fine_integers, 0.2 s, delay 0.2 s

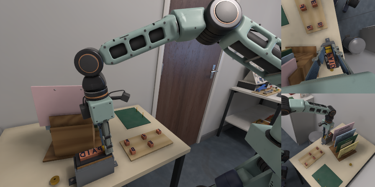R 627 56 109, -10 -8 -99, -64 77 1, 31. Base. Camera 480 392 433, 12 -93 -35, -99 -15 7
62656,5608,10886,10193,-28412,576,3069,0,0,0

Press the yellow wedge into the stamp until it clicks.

62534,5585,11494,10404,-29010,361,3092,-3,-9,0
